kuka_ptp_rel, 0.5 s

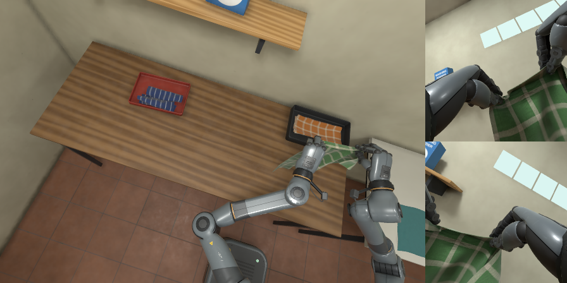R joints 59 30 -34 105 3 -70 59, 693 -28 478, 71 20 -67, 69 -2 72, 0, tips 15 36 125, 24 49 124, 6 48 125, -14 42 56. L joints 44 51 -36 115 -12 -53 86, 677 114 450, 84 -25 -48, -53 -15 -84, 0, tips 17 -38 125, 24 -52 125, 6 -51 125, -14 -42 56. Torso joints 705. Base. Camera 290 490 1146, 35 0 -94, 30 -95 11

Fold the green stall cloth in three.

R: PTP_REL {A1 -3.73, A2 2.26, A3 2.45, A4 3.23, A5 2.31, A6 5.04, A7 -1.49}
L: PTP_REL {A1 9.06, A2 6.01, A3 -0.44, A4 0.19, A5 22.92, A6 -2.41, A7 -11.60}
